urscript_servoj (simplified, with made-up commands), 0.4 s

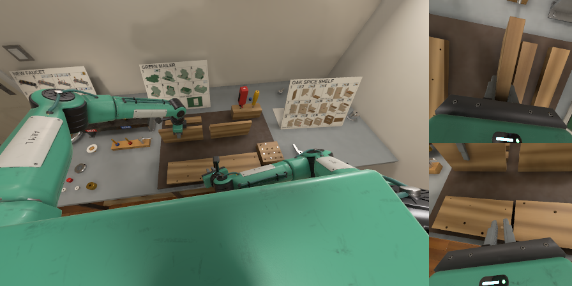R joints 36 30 -96 123 -9 -84 -96, 384 -29 79, 64 17 -75, 25 -97 0, 14. L joints 81 18 -118 75 84 -66 -29, 631 123 75, 1 15 -99, 100 -3 0, 18. Torso joints 846. Base. Head -9 58. Camera 124 -10 762, 52 -8 -85, -15 -99 0
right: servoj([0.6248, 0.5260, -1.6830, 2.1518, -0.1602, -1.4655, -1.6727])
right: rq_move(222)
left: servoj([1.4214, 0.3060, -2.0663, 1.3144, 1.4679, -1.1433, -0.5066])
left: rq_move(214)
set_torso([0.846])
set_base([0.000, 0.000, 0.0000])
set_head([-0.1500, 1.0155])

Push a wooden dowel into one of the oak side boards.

right: servoj([0.6253, 0.5261, -1.6823, 2.1524, -0.1582, -1.4655, -1.6731])
right: rq_move(255)
left: servoj([1.4215, 0.3071, -2.0661, 1.3161, 1.4658, -1.1406, -0.5045])
left: rq_move(255)
set_base([0.000, 0.000, 0.0003])
